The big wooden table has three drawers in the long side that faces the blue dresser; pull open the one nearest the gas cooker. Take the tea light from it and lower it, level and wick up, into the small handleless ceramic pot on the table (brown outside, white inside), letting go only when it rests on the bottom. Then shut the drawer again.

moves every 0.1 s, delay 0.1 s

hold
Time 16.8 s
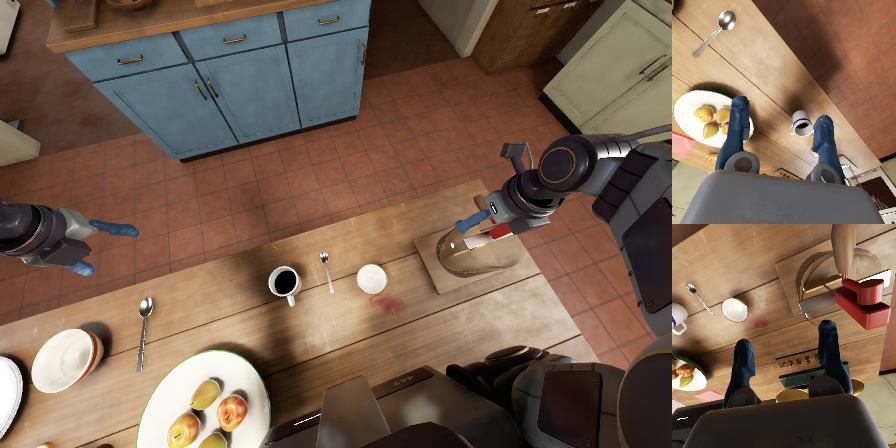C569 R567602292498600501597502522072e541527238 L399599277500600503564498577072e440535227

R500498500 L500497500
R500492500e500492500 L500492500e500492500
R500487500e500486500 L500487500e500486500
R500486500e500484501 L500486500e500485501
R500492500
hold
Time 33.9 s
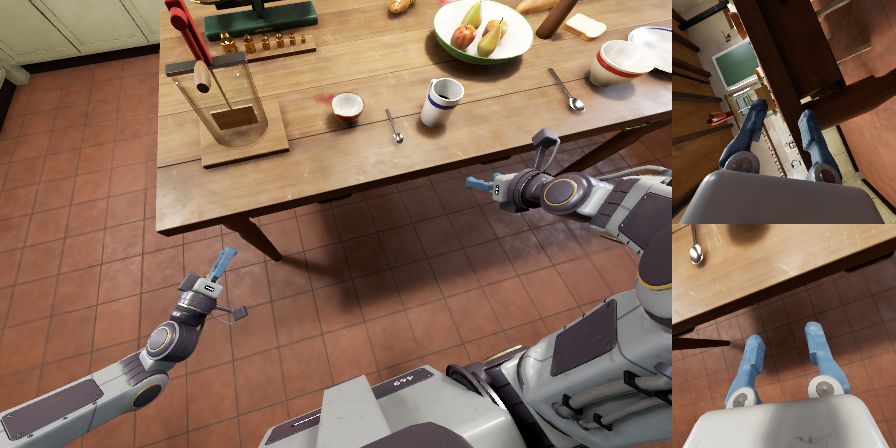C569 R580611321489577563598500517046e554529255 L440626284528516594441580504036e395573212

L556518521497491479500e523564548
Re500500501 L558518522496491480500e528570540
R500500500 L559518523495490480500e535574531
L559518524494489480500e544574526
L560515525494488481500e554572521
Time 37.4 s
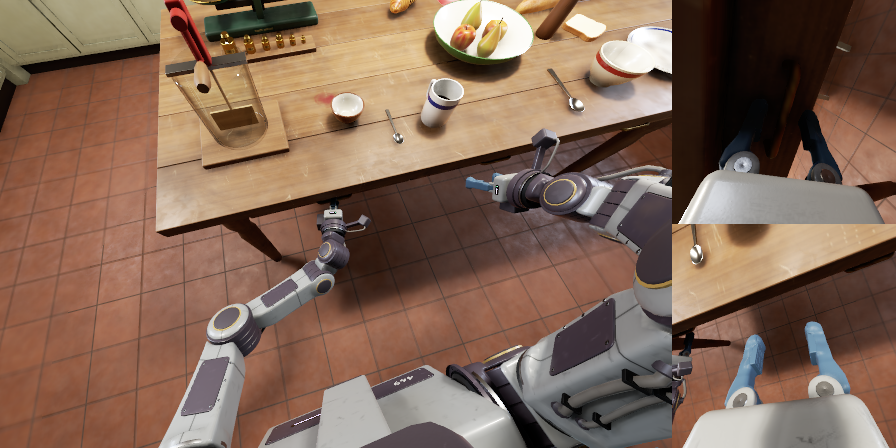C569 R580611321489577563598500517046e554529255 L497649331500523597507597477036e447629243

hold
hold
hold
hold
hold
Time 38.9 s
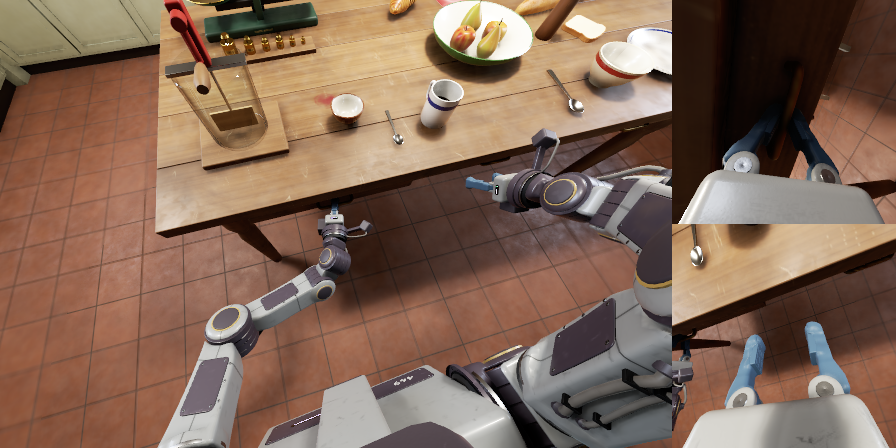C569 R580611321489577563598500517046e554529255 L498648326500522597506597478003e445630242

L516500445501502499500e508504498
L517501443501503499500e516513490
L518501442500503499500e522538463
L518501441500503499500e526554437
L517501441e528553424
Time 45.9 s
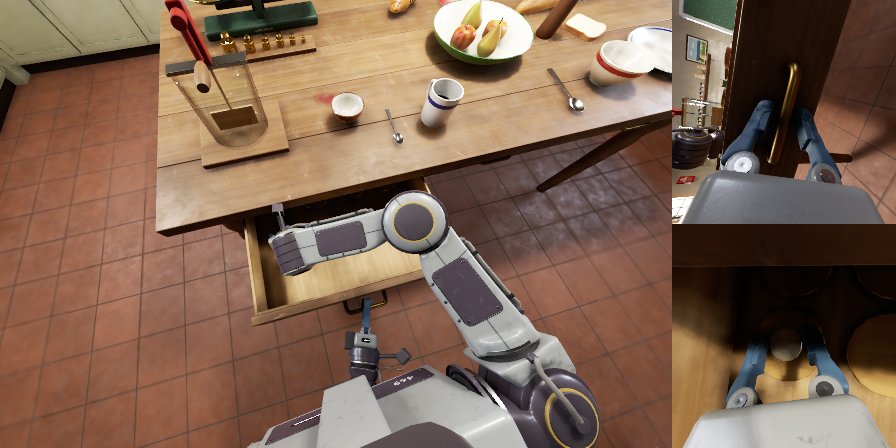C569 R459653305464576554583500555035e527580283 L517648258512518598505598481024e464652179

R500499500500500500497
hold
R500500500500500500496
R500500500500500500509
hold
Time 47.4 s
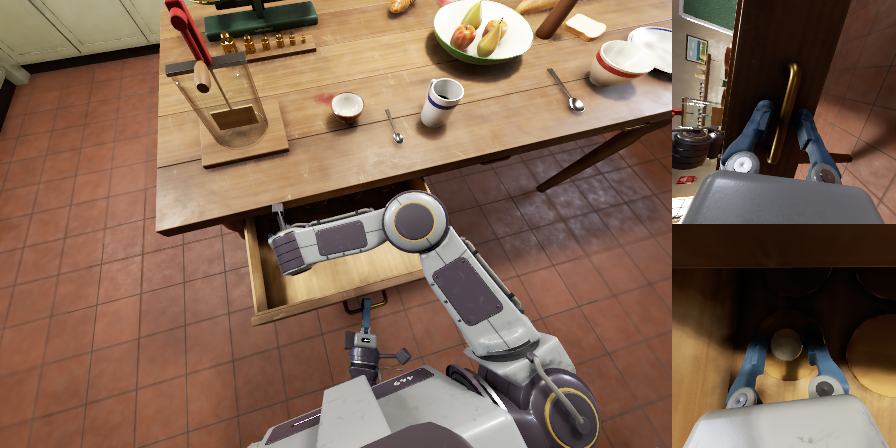C569 R459652305464576554583500555040e527580284 L517648258512518598505598481024e464652179

R500501500e501503501
R500501500500500500494e501506502
hold
hold
hold
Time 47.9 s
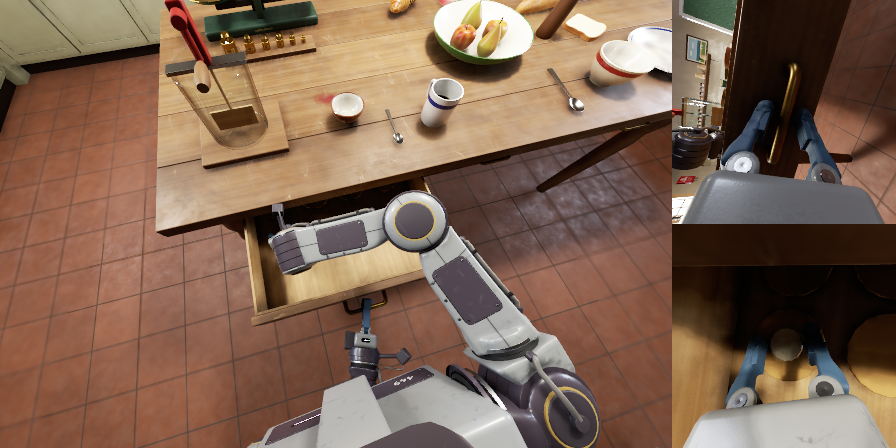C569 R459653305464576554583500555039e528582284 L517648258512518598505598481024e464652179

R500500500500500500497
hold
hold
hold
R502491496500498500500e507497503
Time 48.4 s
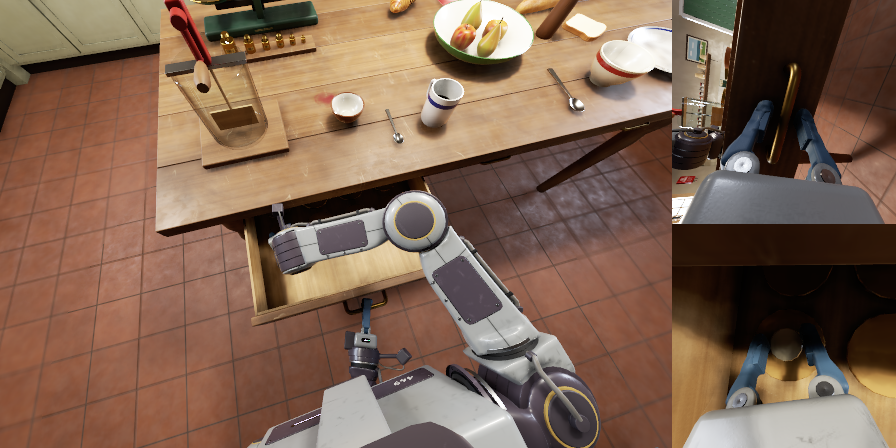C569 R459653305464576554583500555035e528582284 L517648258512518598505598481024e464652179

R505480492500495500500e515495507
R508465488500491500500
R512455486500489500500
R519448488500489500500
R527447493499491499500
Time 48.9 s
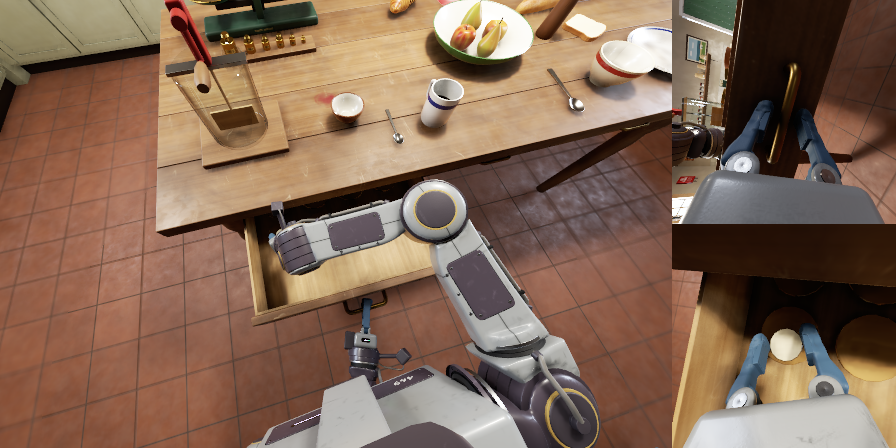C569 R462643301460576551578500562035e534577287 L517648258512518598505598481024e463652179

R536449501499493499500
R541452508
R545455511500497500500
R545456512500498500500
R546456512500498499500
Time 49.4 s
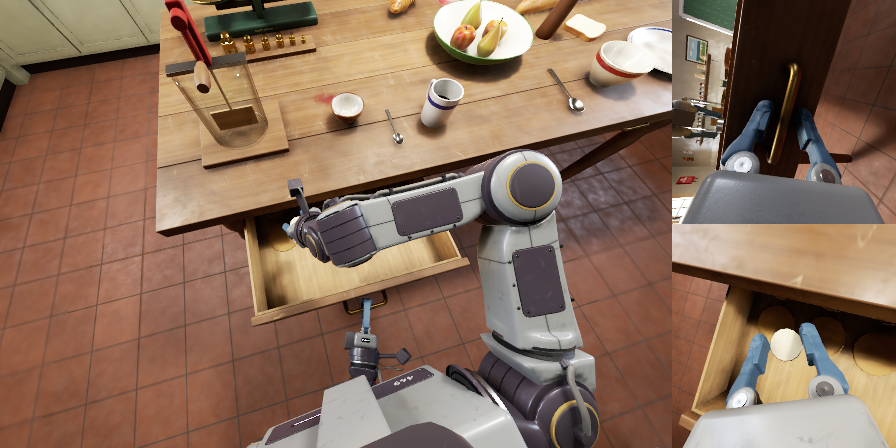C569 R477621301455576546572500570035e554564288 L517648258512518598505598481024e463652179

R546457514
R546462521499501499500
R546470530499504500500
R544481541500508500500
R541491548500511500500
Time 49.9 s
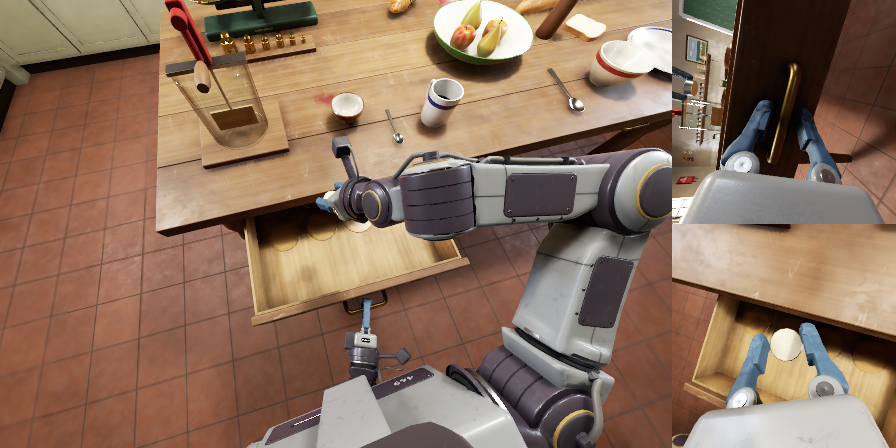C569 R497603309455577546572500570035e577559284 L517648258512518598505598481024e463652179

R539497552500513500500
R539500554500514500500
R539500555500515500500
R539501554500515499500
R538501553501514499500
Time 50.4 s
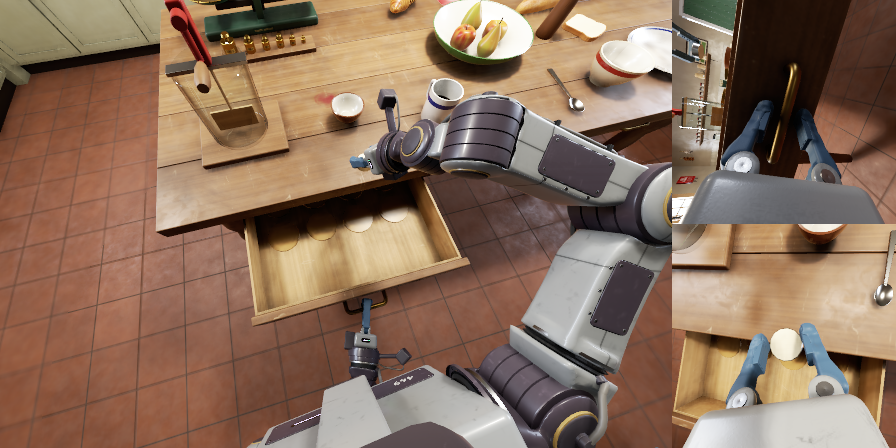C569 R512601329463577552582501558035e585562282 L517648258512518598505598481024e463652179

R535502552501513500500
R530504548501510500500
R523506542501507500500
R516507534501504499500
R510507526501503500500
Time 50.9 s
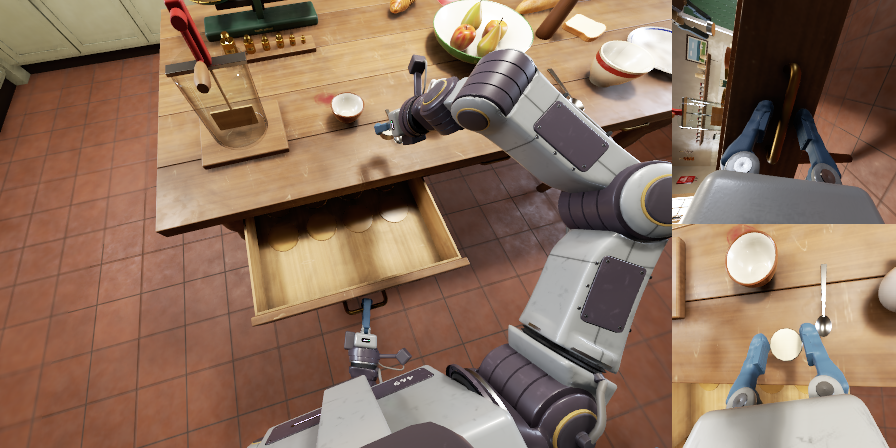C569 R528602353473577558591501541035e584564284 L517648258512518598505598481024e463652179

R505504516
hold
hold
R500500500
hold
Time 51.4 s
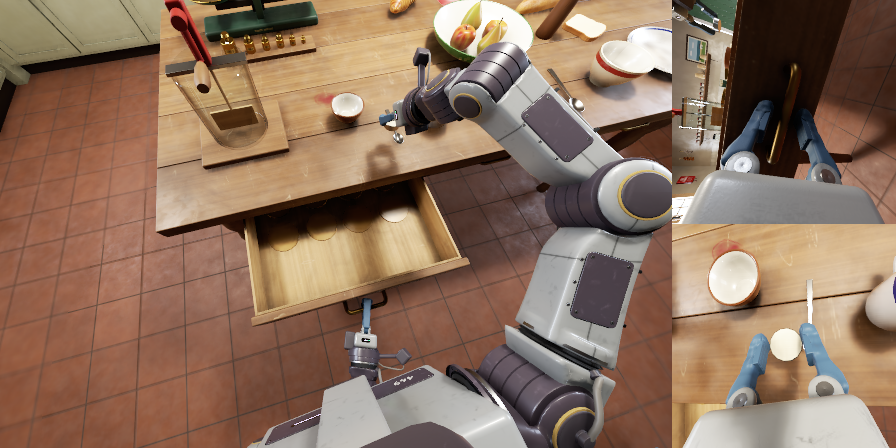C569 R531604360475577559592500539035e582565285 L517648258512518598505598481024e464652179

hold
L501500498500501500500 B502500501
L502500496 B504499503
L503500494 B506499506
L505500492500502500500 B508499508
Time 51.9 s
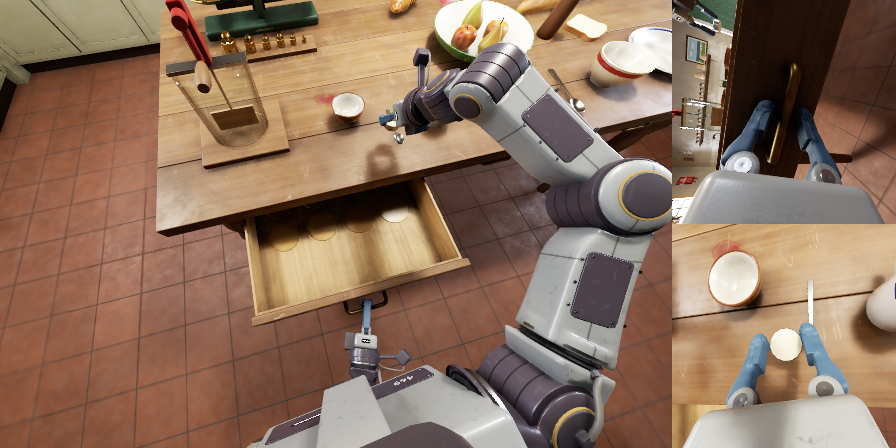C569 R531604360475577559592500539035e582565285 L518648257512518598505598481024e463652179

L507500488 B510499510
L507500486500503500500 B512498511
L508500484500503500500 B513498513
L509500482500504500500 B515498514
L509500481500503500500 B515498514
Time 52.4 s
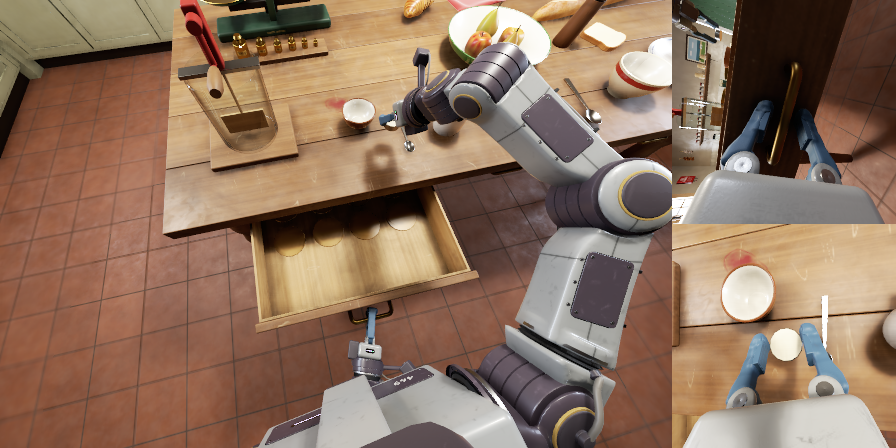C569 R531604360475577559592500539035e582565285 L520648252516518597504598481024e463652176

L509500481500504500500 B516498515
L510500480500504500500 B516498515
L509500480500504500500e498496488 B515498515
L508500481500503500500 B514498513
L508500482500503500500 B513498512
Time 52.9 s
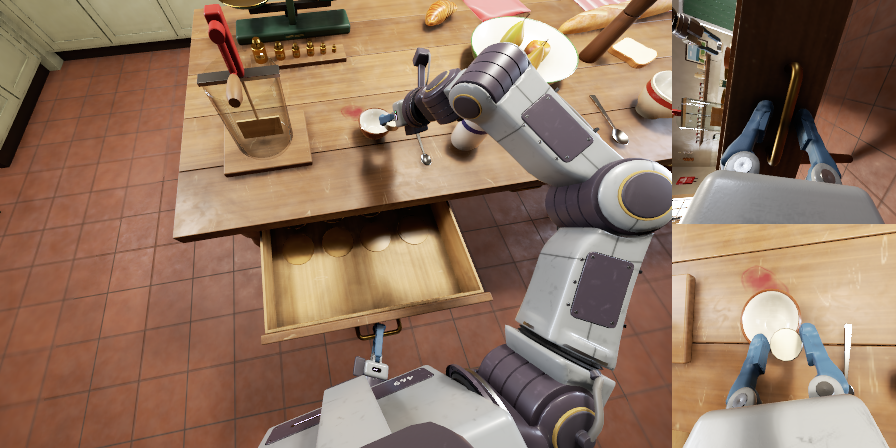C569 R531604360475577559592500539035e582565285 L524648243521518596503598481024e462651172

L507500484 B512499511
L505500488501502500500 B510499510
L503500489500502500500 B508499508
L503500492500502500500 B505499505
L503500495 B503500503
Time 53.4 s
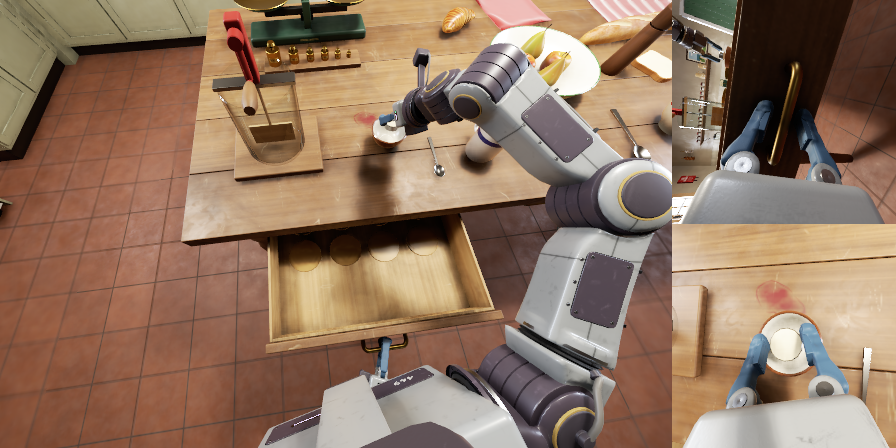C569 R531604360475577559592500539035e582565285 L527648237524518595502598481024e462649169

hold
hold
hold
hold
hold
